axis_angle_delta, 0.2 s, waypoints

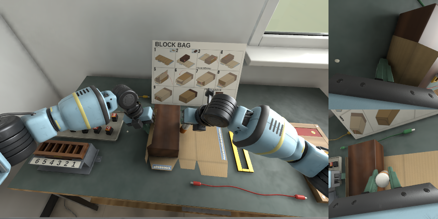R 532 -93 82, 45 29 -85, 8 -96 -29, 27. L 534 66 17, -4 -33 -94, -9 -94 34, 0. Base. Head 0 49. Camera 176 -1 563, 66 0 -75, 0 -100 0

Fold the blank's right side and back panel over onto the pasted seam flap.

right position: 0.0 0.9 0.0; rotation: 0.83 -0.14 -0.55 0.6; gripper: 0.0
left position: 0.0 0.4 0.0; rotation: -0.36 0.14 -0.92 1.0
base: 0.0 0.0 0.0
